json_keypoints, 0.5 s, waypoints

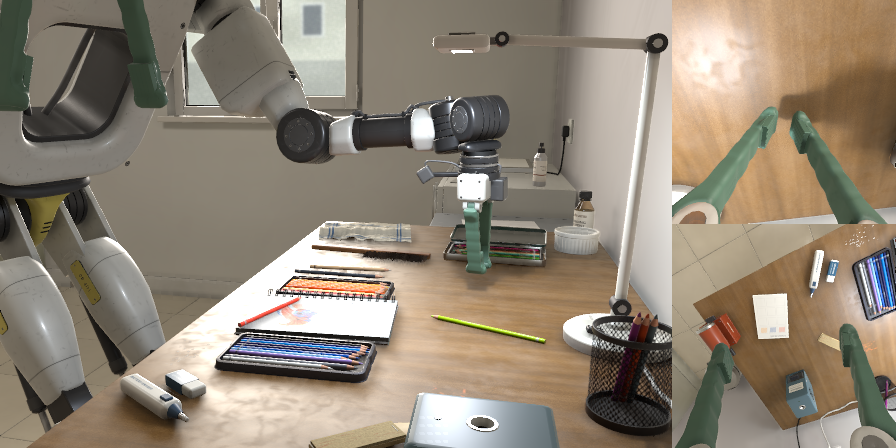R 520 -401 333, 0 0 -100, 0 100 0, 124. L 656 284 48, 2 6 -100, -1 100 6, 16. Camera 952 -764 332, -47 86 -20, 88 48 0
{"right": {"points": [520.5, -401.0, 452.6, 520.5, -473.1, 332.6, 520.4, -329.1, 332.6]}, "left": {"points": [652.8, 276.7, 167.7, 655.4, 302.0, 49.0, 655.7, 266.1, 46.8]}}

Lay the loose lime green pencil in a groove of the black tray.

{"right": {"points": [520.4, -400.8, 452.5, 520.5, -472.8, 332.5, 520.3, -328.8, 332.6]}, "left": {"points": [679.7, 100.4, 160.4, 687.2, 119.7, 40.6, 682.5, 81.0, 40.4]}}
